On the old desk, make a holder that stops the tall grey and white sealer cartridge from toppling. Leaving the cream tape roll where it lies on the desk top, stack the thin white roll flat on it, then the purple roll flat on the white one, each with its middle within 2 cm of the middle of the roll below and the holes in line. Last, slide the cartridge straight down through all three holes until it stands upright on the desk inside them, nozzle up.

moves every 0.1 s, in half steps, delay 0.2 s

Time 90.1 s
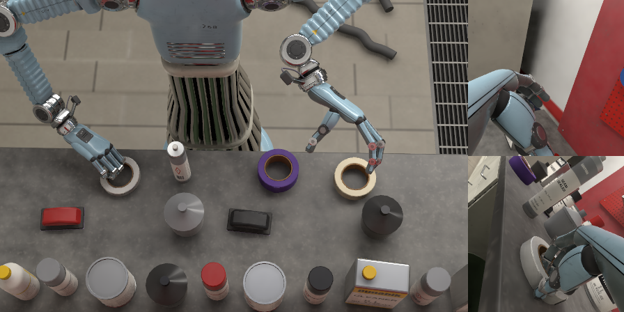C569 R393979425500595469587485452014t515573628i525605627m506603627r489609622l472602606e342881494 L547848379472559424407504537108t516477626i525345627m507345627r489344622l472344603e573808481

R503456497t503514495i498490498m500494499r500497500
R506438494t502512496i498492498
R515420479t502514495i498490498
R527410466498498499500t502516494i499489497m500494498r500497500
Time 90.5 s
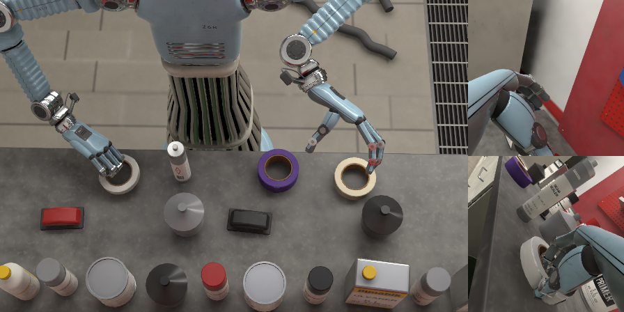C569 R394972425500595469587485452014t516573627i525605627m506603627r489608622l472602606e341877494 L547848379472559424407504537108t516477626i525345627m507345627r489344622l472344603e573808481

R541412456498496499500t502518493i499488497m500493498
R551418451500496500500
R559426445501496498500i499487497r500496499
R566434443499494498500
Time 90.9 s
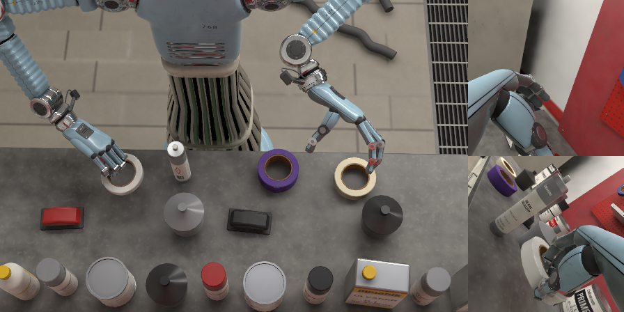C569 R403951415500595469588485454014t516574627i525605627m507602627r489608622l472602606e338862489 L547848379472559424407504537108t516477626i525345627m507345627r489344622l472344603e573808481

R576442444499494498500
R583450448500494500500
R588458451498492499500
R595464456499492498500
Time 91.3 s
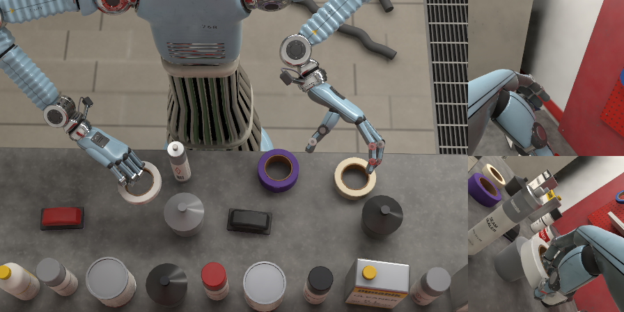C569 R419939404501595470589486457014t516573627i525605627m507602627r489608622l472602606e340858474 L547848379473559424407504537108t516477626i525345627m507345627r489344622l472344603e573808481

R601472464499492498500e531518419
R603480471498490499500e535532425
R605490478498490499500e542536425
R609496485498490499500e550540425
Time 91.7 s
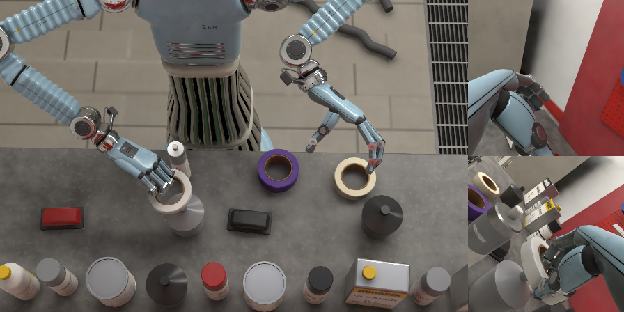C569 R441934395503595470592485463014t516573627i525605627m507602627r489608622l472602606e347861455 L547848379473560424407504537108t516477626i525345627m507345627r489344622l472344603e573809481

R609502491498490499500e556548431
R607506497499488498500
R608510503499488498500
R608516510499490498500
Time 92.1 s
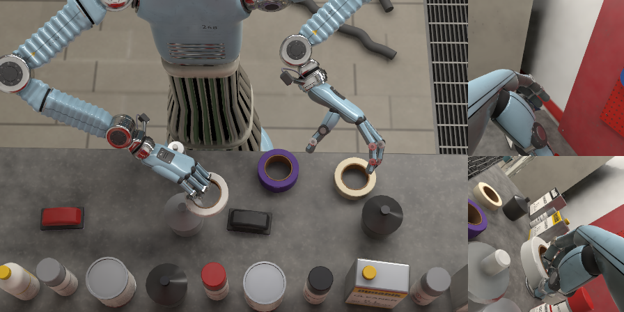C569 R462934393505595470594486470014t516573627i525605627m507602627r489608622l472602606e357868443 L547848379473559424407504537108t516477626i525345627m507345627r489344622l472344603e573809481

R607518514499490498500
R605520517499490498500
R605524519499488498500
R602526521499488498500
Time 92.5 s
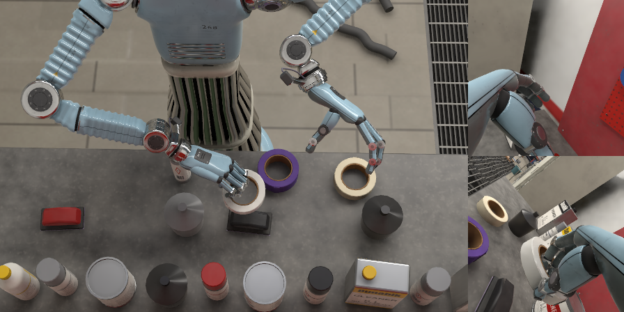C569 R489939397508595471597485479014t516573627i525605627m507602627r489608622l472602606e378880429 L547848379473560424407504537108t516477626i525345627m507345627r489344622l472344603e573809481

R602524523499490498500
R603526525499490498500
R603528527499488498500
R601528526499488498500
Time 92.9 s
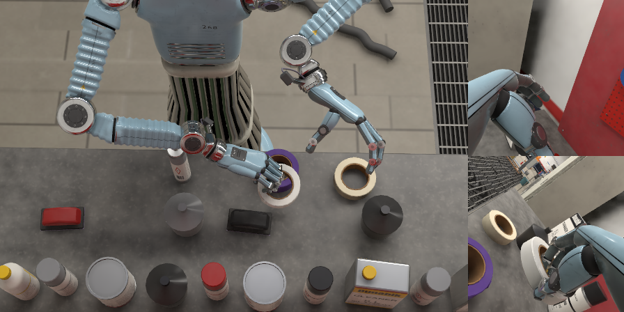C569 R509944401510595472598485486014t516573627i525605627m507602627r489608622l472602606e392886424 L547848379473560424407504537108t516477626i525345627m507345627r489344622l472344603e573809481

R601528526499490498500
R600528528499490498500
R600528528499490498500
R598528528501490498500
